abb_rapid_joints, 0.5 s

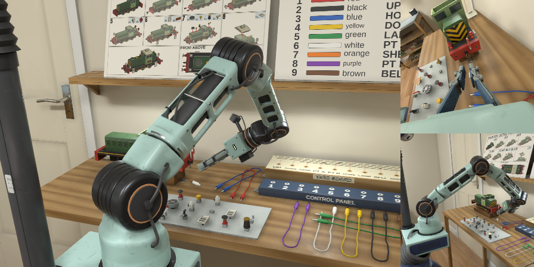R joints 27 51 17 86 46 67 -121, 587 78 875, 4 83 -56, 98 -13 -12, 13. Torso joints 273. Base. Camera -542 -390 1376, 88 37 -31, 37 -93 -5
MoveAbsJ [26.8,50.6,16.6,85.9,46.0,67.5,-120.6], vmax, fine, tool0;
g_MoveTo 13.1;
Set_torso [273.3];
Set_base [0.0,0.0,0.0];

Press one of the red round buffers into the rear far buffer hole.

MoveAbsJ [24.2,39.1,10.0,98.4,44.4,60.5,-104.0], vmax, fine, tool0;
g_MoveTo 29.0;
Set_base [0.0,-0.1,0.0];
